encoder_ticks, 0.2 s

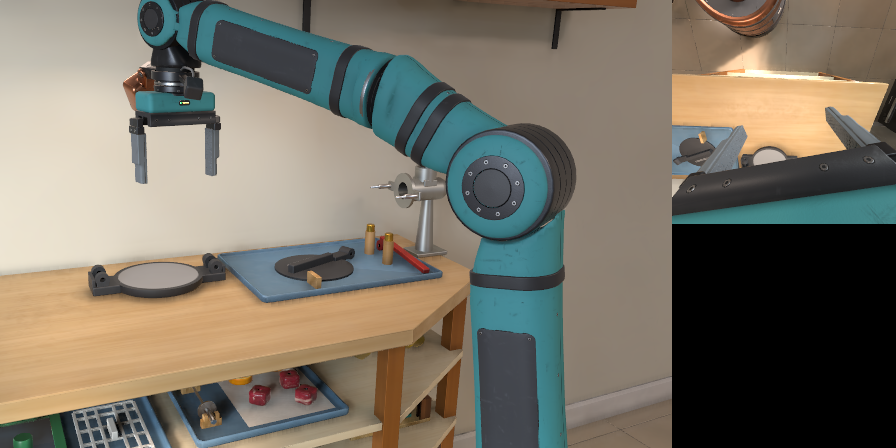R joints -14 2 76 0 102 14, 636 143 330, 0 0 -100, 0 100 0, 110. Camera -286 674 530, 70 -66 -26, -68 -73 4
1889,2069,2907,2048,3213,2207,110

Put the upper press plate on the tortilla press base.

1889,2070,2907,2048,3214,2207,70
